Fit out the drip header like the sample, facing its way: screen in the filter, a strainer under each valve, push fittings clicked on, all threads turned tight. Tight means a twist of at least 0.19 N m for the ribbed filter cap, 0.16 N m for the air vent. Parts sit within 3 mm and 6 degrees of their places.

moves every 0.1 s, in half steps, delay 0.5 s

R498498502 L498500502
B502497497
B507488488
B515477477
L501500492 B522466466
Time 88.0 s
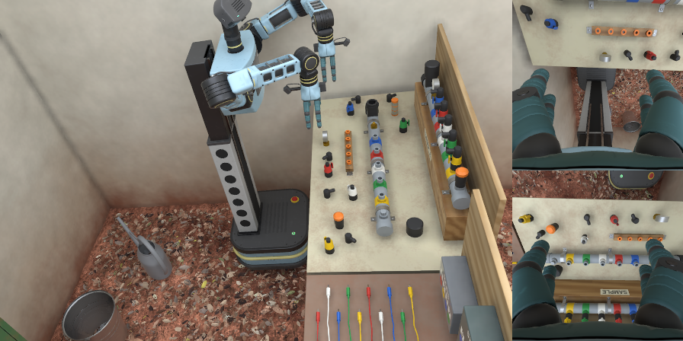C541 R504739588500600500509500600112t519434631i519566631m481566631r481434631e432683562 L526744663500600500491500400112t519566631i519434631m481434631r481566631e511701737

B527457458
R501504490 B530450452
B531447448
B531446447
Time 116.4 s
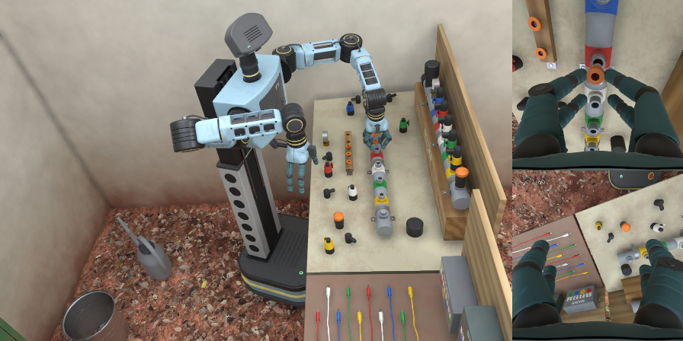C541 R489739512500600500542500591112t519434631i519566631m481566631r481434631e412683511 L561801605500600500600500494018t519515632i519480632m481478631r481522631e550733680

L500522502
L498524502
L498524502
L498522502
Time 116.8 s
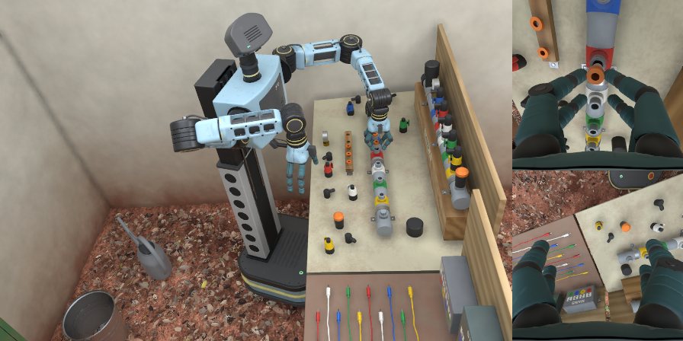C541 R489739512500600500542500591112t519434631i519566631m481566631r481434631e412683511 L562803605493600498600507494018t519515632i519480632m481478631r481522631e550734680

L500516502
hold
hold
L498500502
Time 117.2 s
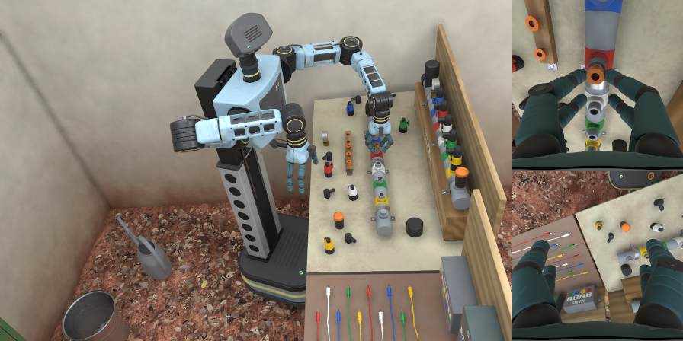C541 R489739512500600500542500591112t519434631i519566631m481566631r481434631e412683511 L562807606491600498599509493018t519515632i519480632m481478631r481522631e550736680

hold
hold
L498500502t500499500i500502500
L498502502t500499500i500499500
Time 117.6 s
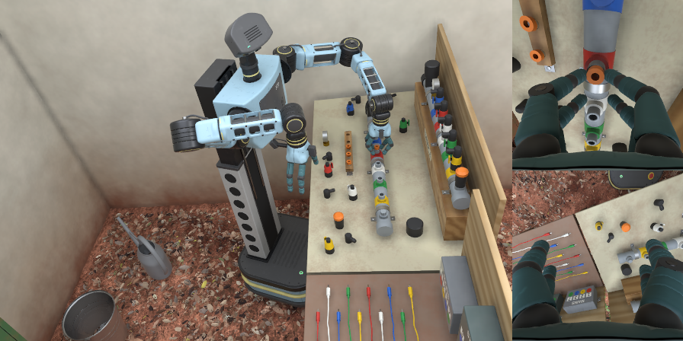C541 R489739512500600500542500591112t519434631i519566631m481566631r481434631e412683511 L563809606491600498599508494018t519515632i519480632m481478631r481522631e549737679

Lt500502500i500498500m500498500r500502500
Lt500504500i500496500m500495500r500505500
Lt500513499i500492499m500492500r500508500
L500494502t500511499i500495499m500496500r500504500
L500472502t500506499i500498499m500501500r500499500
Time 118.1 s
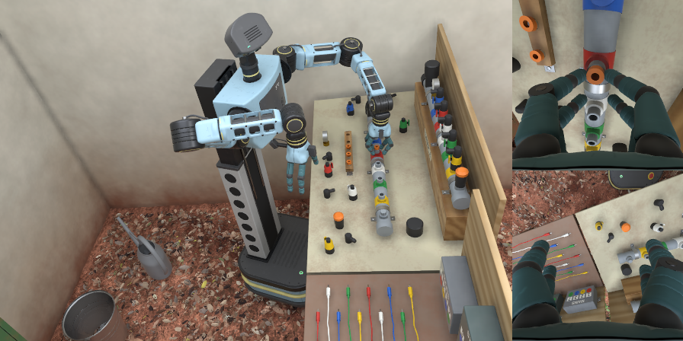C541 R489739512500600500542500591112t519434631i519566631m481566631r481434631e412683511 L562809606492600498599508494019t519515632i519480632m481478631r481522631e549737679

L495448506500496500500
L482434522502474498500t500499500i500501500r500498500
L463438546504448496500e492464551
L440470576507424495500i500501500e479480580
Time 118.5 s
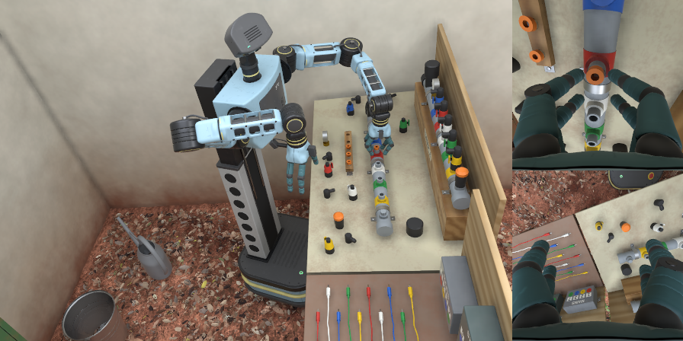C541 R489739512500600500542500591112t519434631i519566631m481566631r481434631e412683511 L562810606492600498599508494032t519523632i519475632m481473631r481527631e549737679

L423510600509408495500e467494599
L411544613507402495500e457506602
L411566613507402495500e451516597
L421578598505410494500
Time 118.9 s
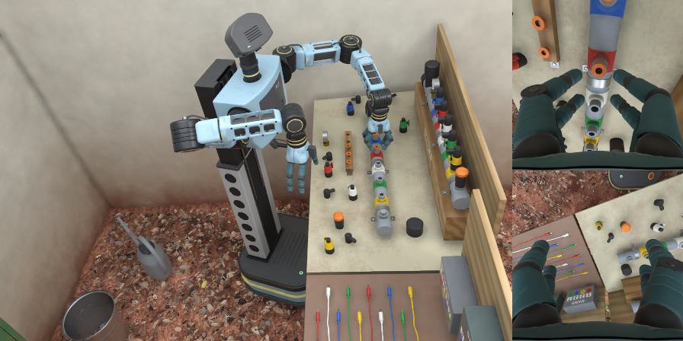C541 R489739512500600500542500591112t519434631i519566631m481566631r481434631e412683511 L561802607492600498600508500035t519526631i519474631m481475631r481525631e549735681

L435578578504420496500
L459556548502446496500
L477530526
L491512509
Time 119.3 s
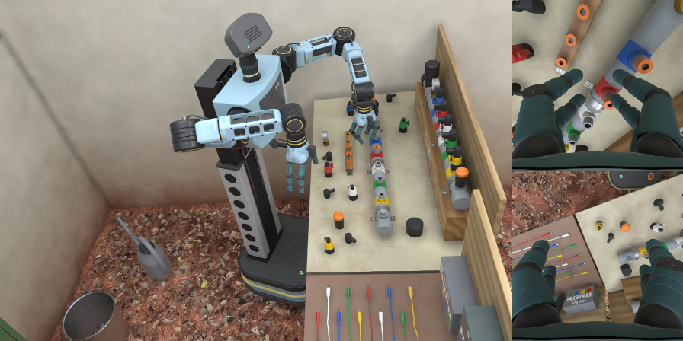C541 R489739512500600500542500591112t519434631i519566631m481566631r481434631e412683511 L550804622497600499588503547035t519525631i519475631m481475631r481525631e545733695

hold
hold
hold
L498514502500500502500t500497499i500504499m500504499r500496499
